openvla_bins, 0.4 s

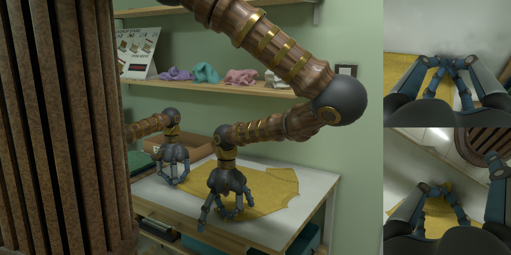R 122 300 1117, 4 96 28, -61 -20 77, 0, tips 0 -11 174, 116 0 177, 0 8 173, -118 0 176. L -73 230 1384, 4 96 28, -99 7 -11, 5, tips 0 12 175, 13 0 174, 0 -13 174, -13 0 174. Base. Camera 617, -4 -96 -28

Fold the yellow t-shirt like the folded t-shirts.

128 125 127 128 128 128 0 128 131 126 128 128 128 128 124 125 129 128 128 128 125 127 128 128 128 0 128 128 128 128 128 127 128 128 128 128 128 128 128 128 128
